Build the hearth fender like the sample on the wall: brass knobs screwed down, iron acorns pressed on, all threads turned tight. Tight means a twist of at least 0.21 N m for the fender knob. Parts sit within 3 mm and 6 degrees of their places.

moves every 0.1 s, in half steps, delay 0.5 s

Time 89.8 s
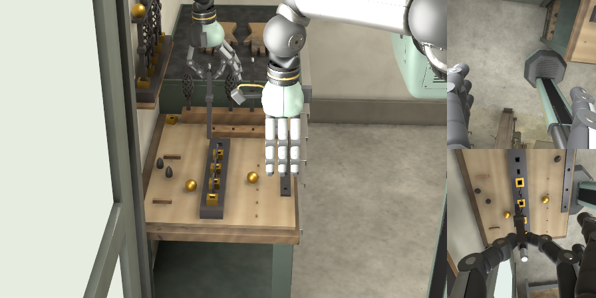C532 R489717670506600499599494492005t500488644i523578645m500511646r477577645e538620716 L527696552500600500503500600126t500576645i523426647m500426647r477426647e583610506

R506524443500500500500
R506522463
R505518481
R503510492
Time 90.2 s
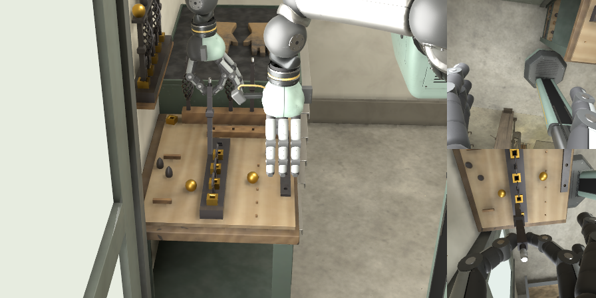C532 R489716651506600499599494492005t500488644i523578645m500511646r477577645e535621704 L527696552500600500503500600126t500576645i523426647m500426647r477426647e583610506

hold
hold
hold
hold
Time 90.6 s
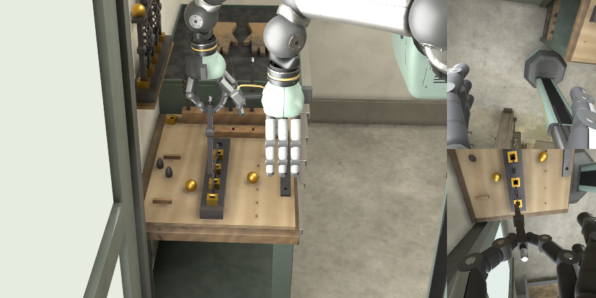C532 R490722638506600500599493491005t500488644i523578645m500511646r477577645e533626692 L527696551500600500503500600126t500576645i523426647m500426647r477426647e583610506

hold
hold
hold
R502496505
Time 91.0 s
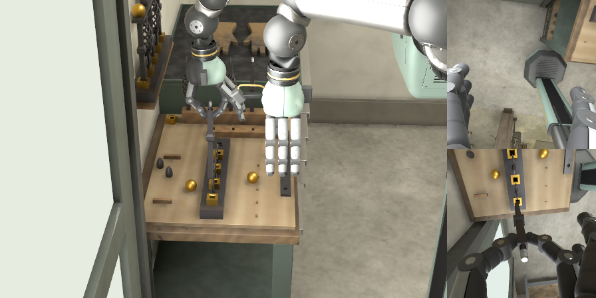C532 R489723637506600499599494491005t500488644i523578645m500511646r477577645e532627691 L527696552500600500503500600126t500576645i523426647m500426647r477426647e583610506

hold
hold
hold
R508510499
